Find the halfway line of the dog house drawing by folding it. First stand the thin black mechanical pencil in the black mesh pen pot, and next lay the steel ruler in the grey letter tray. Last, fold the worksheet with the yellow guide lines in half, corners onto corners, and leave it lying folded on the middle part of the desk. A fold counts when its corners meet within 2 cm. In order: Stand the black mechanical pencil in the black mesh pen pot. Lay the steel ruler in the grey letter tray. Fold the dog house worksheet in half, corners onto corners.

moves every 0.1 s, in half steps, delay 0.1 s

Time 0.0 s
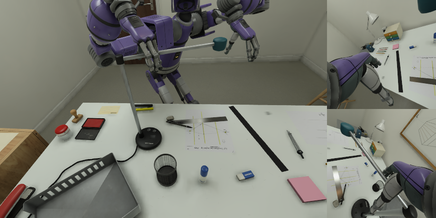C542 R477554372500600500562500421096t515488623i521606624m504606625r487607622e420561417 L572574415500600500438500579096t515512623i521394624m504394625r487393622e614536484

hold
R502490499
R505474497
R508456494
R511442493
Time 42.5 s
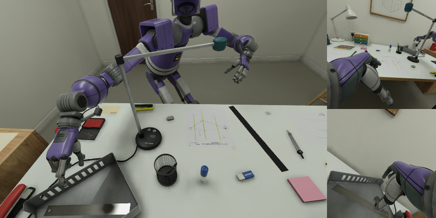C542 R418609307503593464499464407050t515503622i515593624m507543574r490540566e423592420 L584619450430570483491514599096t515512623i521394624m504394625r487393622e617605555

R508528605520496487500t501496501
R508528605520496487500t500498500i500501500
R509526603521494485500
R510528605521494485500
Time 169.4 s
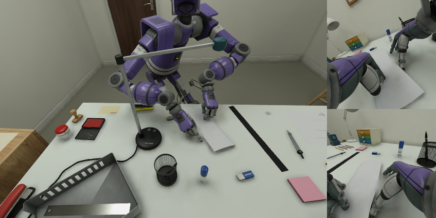C542 R524648372557582506515497401076t514484620i515606624m507543574r490540566e426606428 L540647393485596475477521595000t521456580i517453624m506456574r490460566e602597474

L515504505
hold
hold
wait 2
R498492499 L502490501
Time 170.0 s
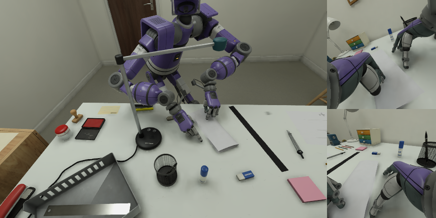C542 R524648372557582506515497401076t514484620i515606624m507543574r490540566e426606428 L542647393485596475477521595000t521456580i517452625m506456574r490460566e603597475

R497482497 L502476501
R499474489498498499500t499501500 L501458496e507472490
R503470482498496499500t503503502 L500452492i500501500
R509478471496494499500 L503460482495496503500
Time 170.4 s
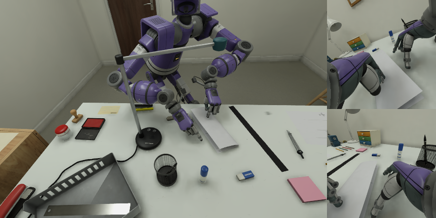C542 R524644370557582506516497401074t512485621i515606624m507543574r490540566e425603426 L542640393485596475477521595000t521456580i517451625m506456574r490460566e604593474

R513488464494492500500t503502502 L509472471489494507500
R514496460494492500500t501501501 L516480453487492509500
R515496458494492500500 L521482435489492509500e487498488
R514496460494492500500 L523492423e478488475
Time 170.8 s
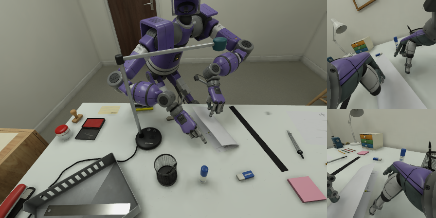C542 R526642361556582506522492403072t515488623i515606624m507543574r490540566e428601421 L545635381481592467470526592000t521456580i517452625m506456574r490460566e603593473

R516496461494492500500 L526496414498498501500e470484468
R516498461494492500500 L526498414e463484464
R515496463494492500500 L525498418498500499500e458484465
R512498468496492501500 L521500429e461486470
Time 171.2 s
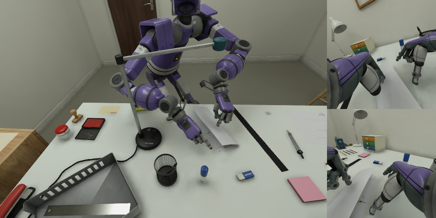C542 R529641353556583506528488405072t515488623i515606624m507543574r490540566e433601417 L550635364481592467470527592000t521456580i517452625m506456574r490460566e595589466

R511498472496494499500 L518500441e462488472
R509498478496496499500 L511502455e467492478
R507498483 L509500469
R502498492498498501500 L505500483
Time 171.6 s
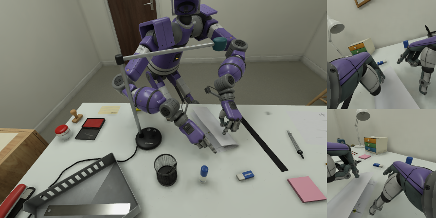C542 R531641349556583506531486406072t515488623i515606624m507543574r490540566e436602414 L552635355481592467470527592000t521456580i517452625m506456574r490460566e588587461

hold
R500500500500500500500
hold
hold
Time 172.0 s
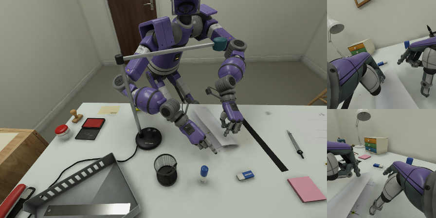C542 R531641349555583506531486406072t515488623i515606624m507543574r490540566e436602414 L552635355481592466470527591000t521456580i517452625m506456574r490460566e588587461

Rt517509502i501506497m499501506r500500501
Rt548539497i504518491m498510531r500499516
Rt559569479i508531480m497552551r497525547
Rt536588459i509531477m498596529r493577547
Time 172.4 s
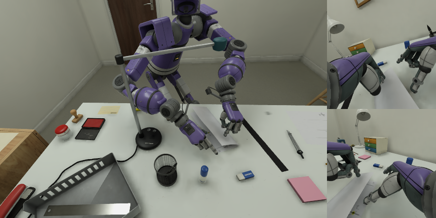C542 R531641349555583506531486406047t573538613i521628612m504572621r488549603e436602414 L552635355481592466470527591000t521456580i517452625m506456574r490460566e588587461

Rt494580455i507520483m500593497r493597516
Ri504508491r496574486
Rt486518490i502504496m501516489
Rt495501501i497495505m500501500r500509492
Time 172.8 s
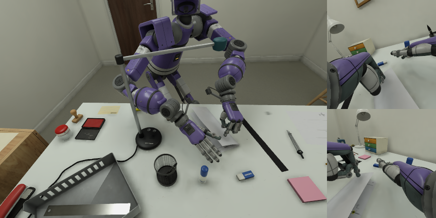C542 R531641349556583506531486406028t561600576i526639602m504648607r483638604e436602414 L552635355481592466470527591000t521456580i517452625m506456574r490460566e588587461

Rt497486510i491466522m499458519r501481512
Rt488473512i491431526m500412503r503434515
Rt476461506i496421515m502407465r506406483
Rt468460494i499447502m503443453r506428450
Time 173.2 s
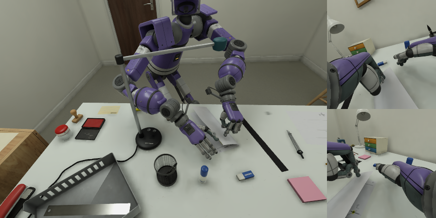C542 R531641349555583506531486406000t547575589i517576629m504560610r487571615e436602414 L552635355481592466470527591000t521456580i517452625m506456574r490460566e588587461

Rt477470493
Ri500495499
Rt493496496i500496499m500499494r501500494
R502500501t497498498i500496499m500500495
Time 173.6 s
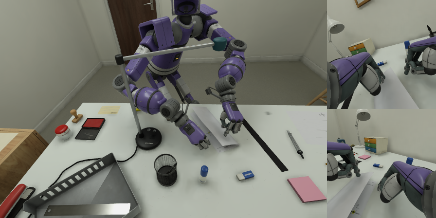C542 R531641349555583506531486406000t523546582i517552626m506543578r490541567e436602414 L552635355481592466470527591000t521456580i517452625m506456574r490460566e588587461

R511508503t498498498i500496499 L501504502
R525516507 L505508504
R537522509 L507510506
R539522510 L505508506499500502500
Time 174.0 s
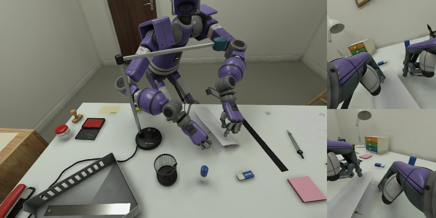C542 R535643350555583506531486406000t522544580i517549625m506543574r490541566e440606414 L553636356481592466470527591000t521456580i517452625m506456574r490460566e588588461

R533520510
R524516509 L500502500
R513512504
R506512502
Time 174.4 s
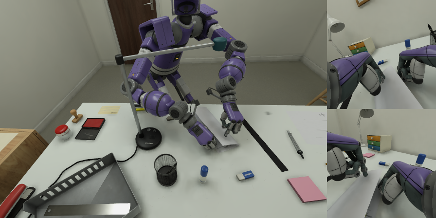C542 R541647352555583506531486406000t522544580i517549625m506543574r490541566e444610415 L553637356480592466470527591000t521456580i517452625m506456574r490460566e589589462

R500512500
R498510499
R498510499
hold
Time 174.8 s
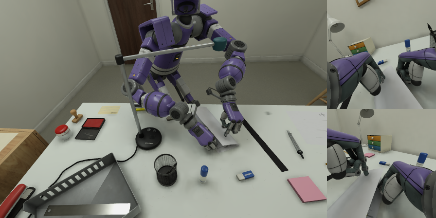C542 R541648351556583506531485406000t522544580i517548625m506543574r490541566e445611415 L553637356480592466470527591000t521456580i517452625m506456574r490460566e589588462

R498510501
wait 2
L500512500
L500526500
L502534501
L502534499
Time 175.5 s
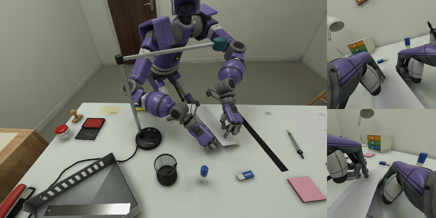C542 R541648351556583506531485406000t522544580i517548625m506543574r490541566e445611415 L553642356480592466470527591000t521456580i517452625m506456574r490460566e588591462

L502532499
L502526501
L506522502
L508514502
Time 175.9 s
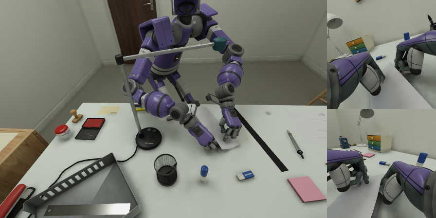C542 R541648351556583506531485406000t522544580i517548625m506543574r490541566e445611415 L554646356480592466470527591000t521456580i517452625m506456574r490460566e586594463

L508508502
L511504503e510496503
L513502504e511494503
L515500505e513496506
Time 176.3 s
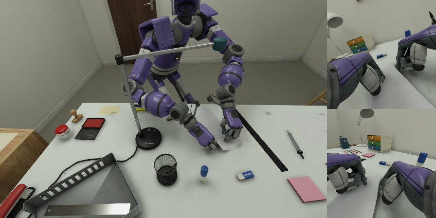C542 R541648351556583506531485406000t522544580i517548625m506543574r490541566e445611415 L556647357480592466470527591000t521456580i517452625m506456574r490460566e588594463

L510500503e509500505
L508500502e506500502
Le502500501
L502500499
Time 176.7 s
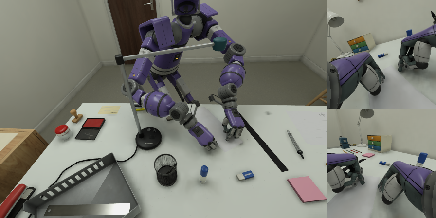C542 R541648351556583506531485406000t522544580i517548625m506543574r490541566e445610415 L557647358480592466470527591000t521456580i517452625m506456574r490460566e589594464

hold
hold
hold
R498496499499498502500 L500488500
R500484500498498501500 L500476500
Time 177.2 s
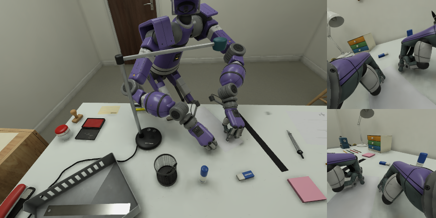C542 R541647352556583506532485406000t522544580i517548625m506543574r490541566e445610415 L557647358480592466470527591000t521456580i517452625m506456574r490460566e589593464

R503480497490496497500 L502464501
R504488493483494495500 L504460499500496500500
R505496489477492493500 L510460488500484500500
R508498488475492493500 L515468479500474500500
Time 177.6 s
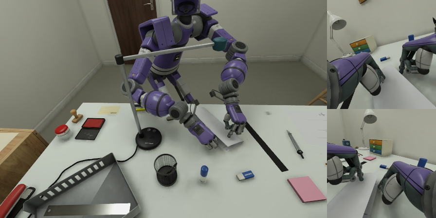C542 R542645350558582499535475410000t522544580i517548625m506543574r490541566e444610415 L559639357482592465465527590000t521456580i517452625m506456574r490460566e591590463

R508500488473490492500 L509482484500478500500
R507500490473490492500 Le492492491
R511502493477492493500
R516504496483494495500
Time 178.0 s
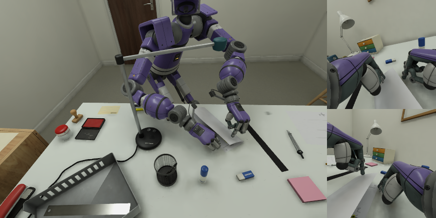C542 R544644347562578489539457418000t522544580i517548625m506543574r490541566e444612417 L560637355485592463457527586000t521456580i517452625m506456574r490460566e588589461

R518508503
R519510508496500499500
hold
hold
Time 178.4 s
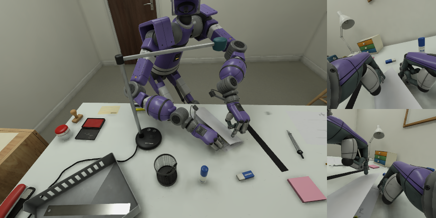C542 R547646348563576486539453421000t522544580i517548625m506543574r490541566e447616418 L560637355485592463457527586000t521456580i517452625m506456574r490460566e588589461

R500500500
hold
hold
R500502506 L499500504
R498506512 L495500509
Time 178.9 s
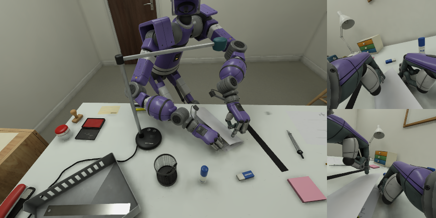C542 R547646348563576486539453421000t522544580i517548625m506543574r490541566e447616418 L560637355485592463457527586000t521456580i517452625m506456574r490460566e589589462

R500510515 L495500511
R499510510 L495502509
R499510504
R500508500
